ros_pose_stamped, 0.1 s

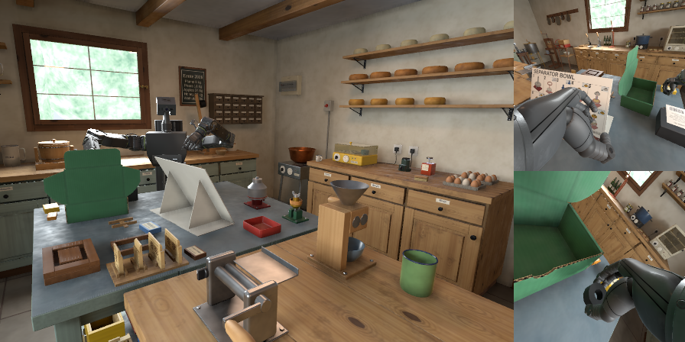R 671 -370 70, 0 -1 -100, 72 -69 1, 32, tips 13 16 104, 20 61 105, 5 61 105, -8 34 49, -18 34 44. L 619 139 282, -15 -57 -81, -97 26 0, 25, tips 13 -13 90, 14 -66 91, 5 -37 62, -8 -34 55, -18 -33 50. Base. Camera 2222 224 491, -96 19 -20, 19 98 2
right_pose: {position: {x: 0.6711, y: -0.3702, z: 0.0700}, orientation: {x: 0.919, y: 0.394, z: 0.000, w: 0.003}}
right_gripper: {position: 0.0323}
right_thumb: {thumb_x: 0.0129, thumb_y: 0.0160, thumb_z: 0.1043}
right_index: {index_x: 0.0205, index_y: 0.0605, index_z: 0.1051}
right_middle: {middle_x: 0.0047, middle_y: 0.0613, middle_z: 0.1051}
right_ring: {ring_x: -0.0079, ring_y: 0.0337, ring_z: 0.0489}
right_little: {little_x: -0.0179, little_y: 0.0337, little_z: 0.0443}
left_pose: {position: {x: 0.6186, y: 0.1395, z: 0.2821}, orientation: {x: 0.577, y: -0.755, z: 0.191, w: 0.247}}
left_gripper: {position: 0.0252}
left_thumb: {thumb_x: 0.0134, thumb_y: -0.0133, thumb_z: 0.0902}
left_index: {index_x: 0.0136, index_y: -0.0656, index_z: 0.0912}
left_middle: {middle_x: 0.0055, middle_y: -0.0365, middle_z: 0.0619}
left_ring: {ring_x: -0.0085, ring_y: -0.0343, ring_z: 0.0551}
left_little: {little_x: -0.0180, little_y: -0.0328, little_z: 0.0498}
base: {forward: 0.0000, left: 0.0000, turn_left: 0.000}

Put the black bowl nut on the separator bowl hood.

right_pose: {position: {x: 0.6405, y: -0.3469, z: 0.1002}, orientation: {x: 0.893, y: 0.450, z: 0.000, w: -0.002}}
right_gripper: {position: 0.0171}
right_thumb: {thumb_x: 0.0158, thumb_y: 0.0448, thumb_z: 0.0953}
right_index: {index_x: 0.0184, index_y: 0.0455, index_z: 0.1011}
right_middle: {middle_x: 0.0047, middle_y: 0.0473, middle_z: 0.1002}
right_ring: {ring_x: -0.0079, ring_y: 0.0344, ring_z: 0.0481}
right_little: {little_x: -0.0177, little_y: 0.0340, little_z: 0.0440}
left_pose: {position: {x: 0.6186, y: 0.1394, z: 0.2821}, orientation: {x: 0.577, y: -0.754, z: 0.191, w: 0.247}}
left_thumb: {thumb_x: 0.0134, thumb_y: -0.0134, thumb_z: 0.0901}
left_middle: {middle_x: 0.0055, middle_y: -0.0367, middle_z: 0.0614}
left_ring: {ring_x: -0.0085, ring_y: -0.0343, ring_z: 0.0552}
left_little: {little_x: -0.0178, little_y: -0.0328, little_z: 0.0495}
base: {forward: 0.0001, left: 0.0000, turn_left: 0.000}
